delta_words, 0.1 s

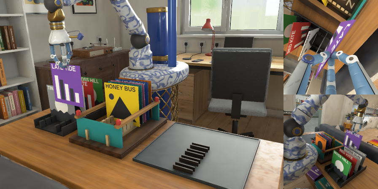R -344 180 1053, 2 100 5, -53 5 -84, 0, tips 0 -9 147, 6 5 146, -6 5 146. Base. Camera 502, -1 30 95, 100 4 0

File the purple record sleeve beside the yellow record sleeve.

R right 44 up 9 near 27 tipaway 0 close 1t500511494i488492492m512492492 B500500500
